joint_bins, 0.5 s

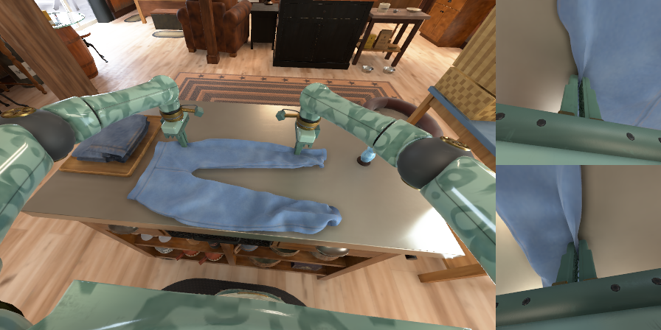R joints 78 14 -78 53 104 -102 -20, 595 -129 925, 1 2 -100, 100 -1 1, 4. L joints 83 33 -90 58 113 -93 -38, 592 295 925, 0 -1 -100, -100 1 0, 4. Torso joints 369. Base. Head 6 52. Camera 130 7 1405, 62 6 -78, 10 -100 0

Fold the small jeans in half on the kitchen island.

139 140 129 156 145 107 152 4 141 139 129 150 139 111 145 0 128 128 128 128 128 128
